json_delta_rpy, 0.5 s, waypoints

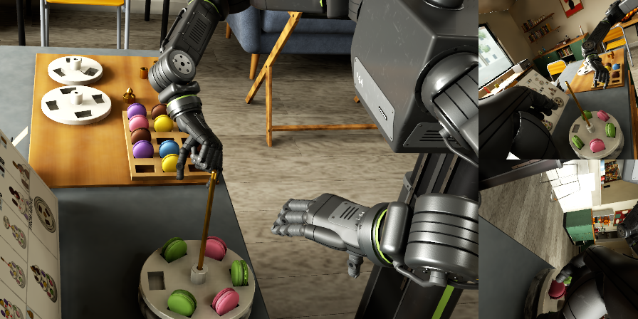R 420 -4 104, 27 54 -80, -84 54 8, 29, tips 13 10 105, 12 68 105, 5 37 62, -8 34 56, -18 33 50. L 336 376 298, -3 -36 -93, -66 71 -25, 81, tips 13 10 103, 18 -89 104, 3 -90 105, -11 -90 102, -24 -88 86. Base. Camera 616 906 804, -24 -79 -57, -97 19 14

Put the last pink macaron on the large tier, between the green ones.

{"right": {"position": {"x": 52.1, "y": -196.0, "z": -2.2}, "rotation": {"roll": -12.4, "pitch": 9.0, "yaw": -32.1}, "grip": 0.37, "thumb": {"thumb_x": 0.1, "thumb_y": 0.1, "thumb_z": 0.0}, "index": {"index_x": 0.0, "index_y": 0.1, "index_z": 0.0}, "middle": {"middle_x": 0.0, "middle_y": 0.0, "middle_z": 0.1}, "ring": {"ring_x": 0.0, "ring_y": 0.0, "ring_z": 0.1}, "little": {"little_x": 0.1, "little_y": 0.0, "little_z": 0.2}}, "left": {"position": {"x": 0.0, "y": -0.5, "z": 0.4}, "rotation": {"roll": 0.1, "pitch": 0.0, "yaw": 0.0}}, "base": {"forward": 0.1, "left": 0.1, "turn_left": 0.0}}
